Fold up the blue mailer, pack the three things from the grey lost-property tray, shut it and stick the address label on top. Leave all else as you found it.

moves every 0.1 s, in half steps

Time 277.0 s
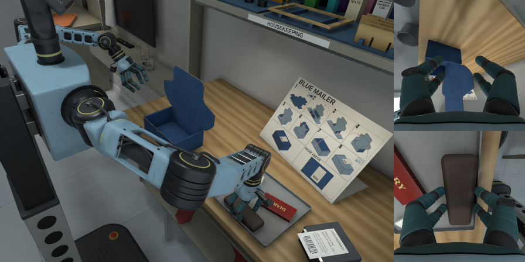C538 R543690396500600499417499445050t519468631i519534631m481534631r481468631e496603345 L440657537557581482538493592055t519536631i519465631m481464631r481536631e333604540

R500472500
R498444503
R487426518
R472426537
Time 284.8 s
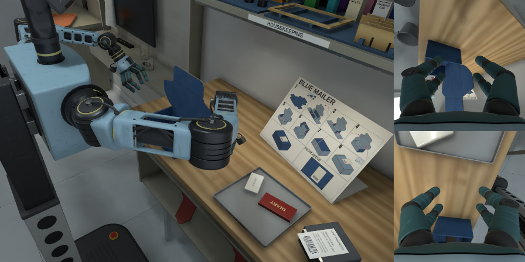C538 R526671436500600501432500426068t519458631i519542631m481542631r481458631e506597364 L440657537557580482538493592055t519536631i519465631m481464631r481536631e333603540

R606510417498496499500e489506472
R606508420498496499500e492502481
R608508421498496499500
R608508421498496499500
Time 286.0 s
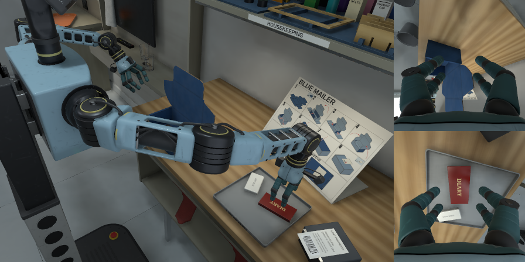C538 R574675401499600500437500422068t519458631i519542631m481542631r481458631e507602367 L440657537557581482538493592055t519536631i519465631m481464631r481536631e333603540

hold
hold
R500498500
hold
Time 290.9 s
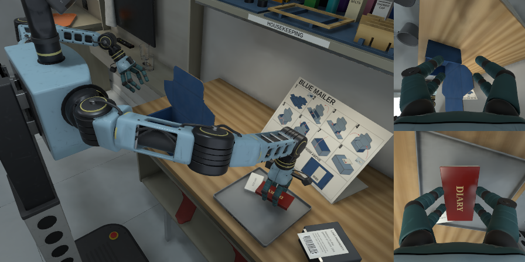C538 R568682406500600500438500422053t519467631i519536631m481535631r481467631e507601365 L440657537557581482538493592055t519536631i519465631m481464631r481536631e333603540

R394468573
R389474577502506501500
R386474577
R386474577500506503500
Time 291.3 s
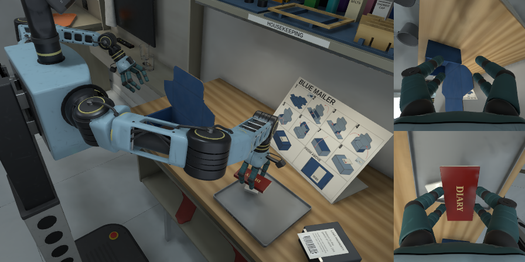C538 R551676418501600500435501424053t519467631i519536631m481535631r481467631e505599360 L440657537557581482538493592055t519536631i519465631m481464631r481536631e333603540

R388474578
R389474577500504503500e509486524
R390476579502506501500e512480534
R390478579
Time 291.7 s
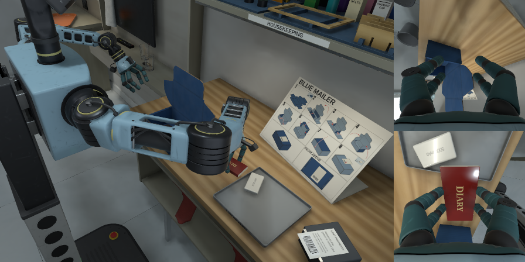C538 R530671433501600500433500426053t519467631i519536631m481535631r481467631e506596363 L440657537557581482538493592055t519536631i519465631m481464631r481536631e333603540

R392480583500506503500
R397484590500506503500
R402488596500508503500
R405494601502508501500
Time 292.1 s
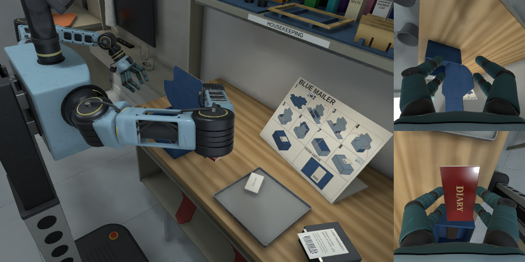C538 R513669448500600499430500429053t519467631i519536631m481535631r481467631e509594375 L440657537557581482538493592055t519536631i519465631m481464631r481536631e333603540

R410496605502510501500e509488610
R413500607502510501500
R418500608502510501500
R417502610502508501500
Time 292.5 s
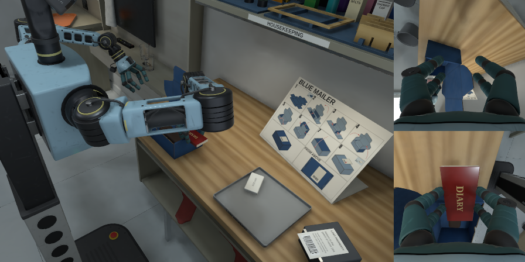C538 R500668464500600499426500432053t519467631i519536631m481535631r481467631e510592394 L440657537557581482538493592055t519536631i519465631m481464631r481536631e333604540

R417502610502508501500
R418502608502510501500
R425502599503510500500
R437502583503508500500
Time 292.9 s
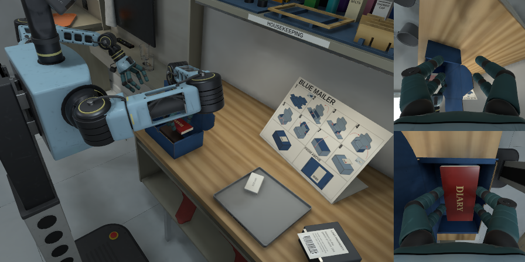C538 R485669485500600499422499437053t519467631i519536631m481535631r481467631e505594415 L440657538557581482538493592055t519536631i519465631m481464631r481536631e333604540

R458500551
R479498524
hold
hold
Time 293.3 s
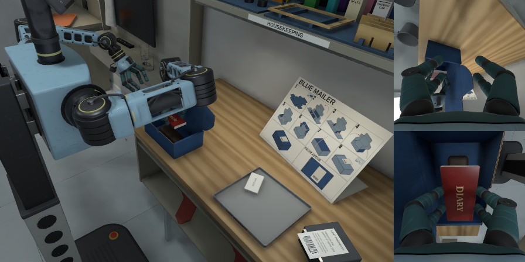C538 R479669492500600499421500439053t519467631i519536631m481535631r481467631e502595422 L440657538557580482538493592055t519536631i519465631m481464631r481536631e333604540

hold
hold
hold
hold
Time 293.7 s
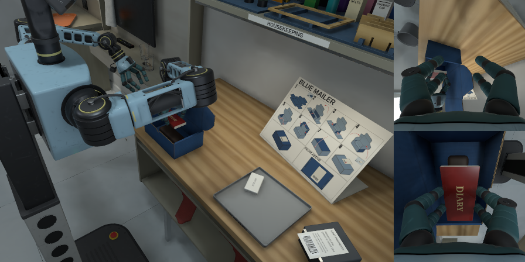C538 R479669493500600500421500439053t519467631i519536631m481535631r481467631e502595422 L440657538557580482538493592055t519536631i519465631m481464631r481536631e333604540

R501500496
hold
hold
hold
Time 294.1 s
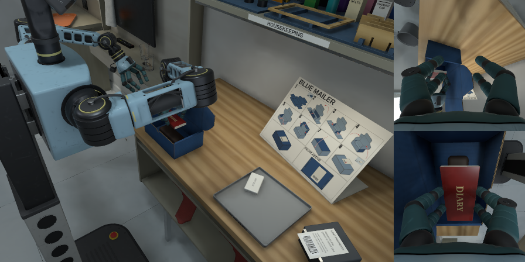C538 R479669492500600500421500439053t519467631i519536631m481535631r481467631e502595421 L440657538557580482538493592055t519536631i519465631m481464631r481536631e333604540

R503532500
R504562501
R504578501e494536515
R501570498e495532514
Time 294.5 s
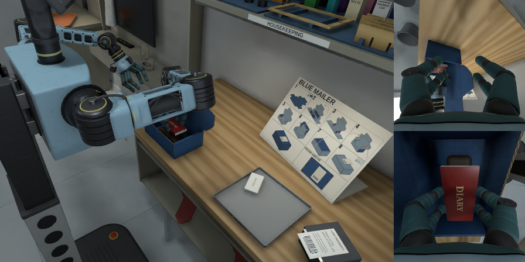C538 R480679493500600499421500439053t519467631i519536631m481535631r481467631e501599423 L440657538557580482538493592055t519536631i519465631m481464631r481536631e333603540

R500554497e494522511
R498540496
R500522497
R500510497
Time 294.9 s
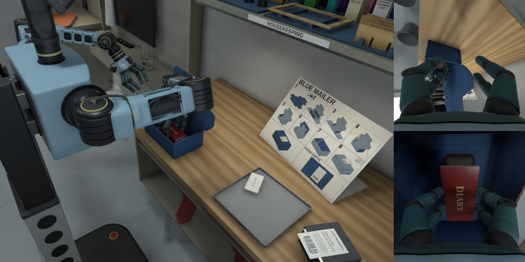C538 R480686493500600500421500439053t519467631i519536631m481535631r481467631e500602424 L440657538557580482538493592055t519536631i519465631m481464631r481536631e333604540

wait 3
Rt500505499i500491499m500491499r500508499
Rt500499500i500499500m500499500r500499500
Rt500498500i500502500m500502500r500498500
Rt500496500i500504500m500504500r500496500
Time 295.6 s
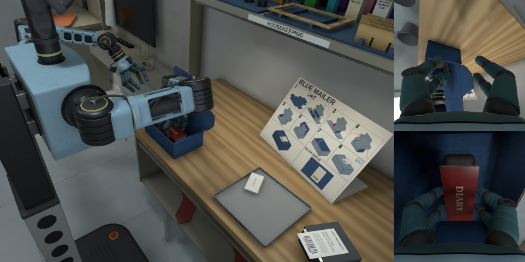C538 R480686493500600500421500439056t519464631i519537631m481537631r481464631e500603424 L440657538557580482538493592055t519536631i519465631m481464631r481536631e333604540

Rt500491500i500509500m500509500r500492500
Rr500492500
Rt500495500i500504500m500504500r500494500
Rr500498500
hold
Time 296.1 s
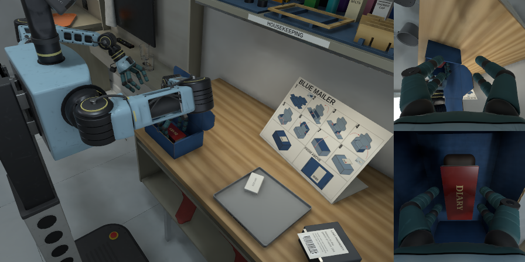C538 R480686493500600500421500439071t519457631i519544631m481544631r481457631e500603424 L440657538557580482538493592055t519536631i519465631m481464631r481536631e333604540

hold
R500480497
R500448497
R504422491500504500500
R513412477500508500500
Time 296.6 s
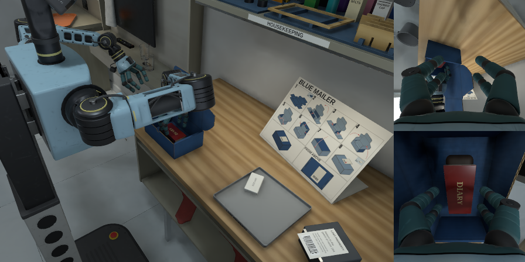C538 R480681493500600500421500439071t519457631i519544631m481544631r481457631e501599423 L440657538557580482538493592055t519536631i519465631m481464631r481536631e333604540

R531428453500518500500
R551456423500532500500
R568482401499542502500
R576494390499548502500
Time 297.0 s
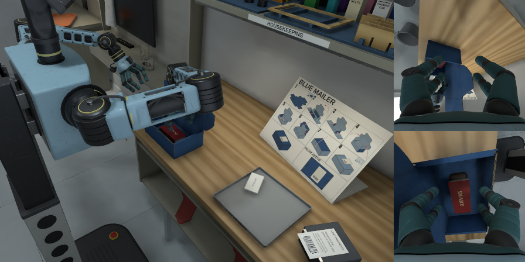C538 R488670482501600500412501452071t519457631i519544631m481544631r481457631e506593410 L440657538557580482538493592055t519536631i519465631m481464631r481536631e333604540

R578500384499548502500
R578500384499550502500
R577500385500550500500e507496385
R580502388498550499500
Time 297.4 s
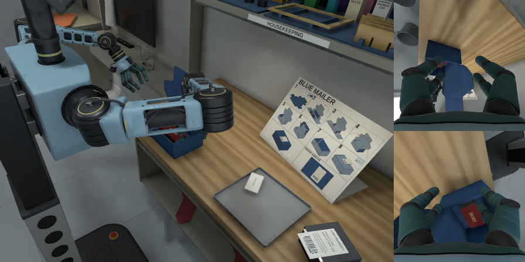C538 R501670463500600501402500480071t519457631i519544631m481544631r481457631e510593389 L440657537557580482538493592055t519536631i519465631m481464631r481536631e333604540

R585504391497548500500
R593506397497548500500
R601508406497544500500
R610510415498540499500
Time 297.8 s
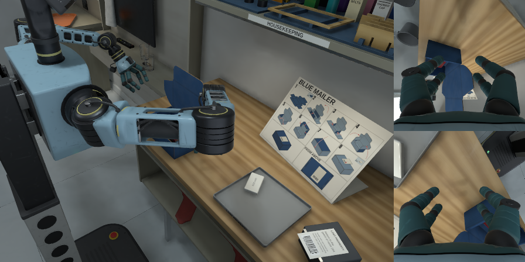C538 R517670446500600500400500508071t519457631i519544631m481544631r481457631e508594372 L440657537557580482538493592055t519536631i519465631m481464631r481536631e333603540

R615512424498534499500
R618512431498532499500e494508478
R621514436498532499500e498504493
R623514438498532499500
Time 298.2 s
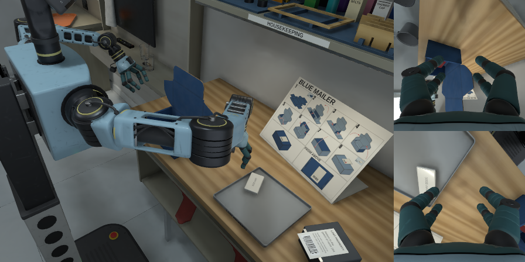C538 R535672435499600500403499526071t519457631i519544631m481544631r481457631e507596366 L440657537557580482538493592055t519536631i519465631m481464631r481536631e333603540

R615514441500530497500
R603512447500528497500
R575508461500520497500
R543504477500512497500
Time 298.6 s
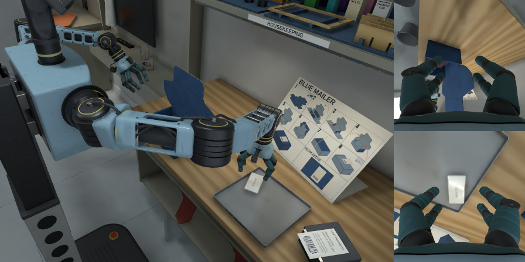C538 R555675424499600500410499543071t519457631i519544631m481544631r481457631e508598368 L440657537557581482538493592055t519536631i519465631m481464631r481536631e333604540

hold
hold
hold
hold
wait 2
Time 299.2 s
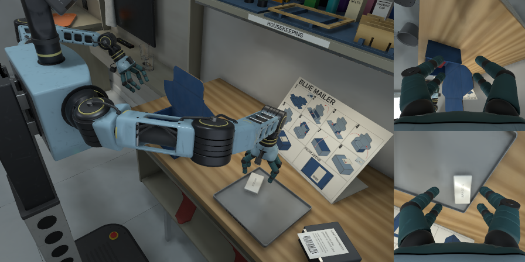C538 R558675423500600500411500545071t519457631i519544631m481544631r481457631e508598369 L440657537557581482538493592055t519536631i519465631m481464631r481536631e333604540

R497498500
hold
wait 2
R494522501t500505500i500495500m500495500r500505500
R492542501
